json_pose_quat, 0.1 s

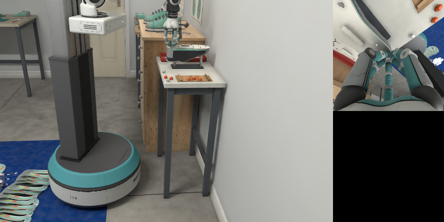R 453 222 975, 0 0 -100, -96 -27 0, 19, tips 0 -17 146, 16 -5 146, 10 14 146, -10 14 146, -16 -5 146. Camera 830 -1531 1379, -20 88 -43, 97 23 3
{"arm": {"position": [0.453, 0.222, 0.975], "rotation": [0.000, 0.798, -0.602, 0.003], "gripper": 0.019, "thumb": [0.000, -0.017, 0.146], "index": [0.016, -0.005, 0.146], "middle": [0.010, 0.014, 0.146], "ring": [-0.010, 0.014, 0.146], "little": [-0.016, -0.005, 0.146]}}

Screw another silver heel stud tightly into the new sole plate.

{"arm": {"position": [0.453, 0.223, 0.972], "rotation": [0.000, 0.797, -0.604, 0.003], "gripper": 0.016, "thumb": [0.000, -0.015, 0.146], "index": [0.014, -0.004, 0.146], "ring": [-0.009, 0.012, 0.146]}}
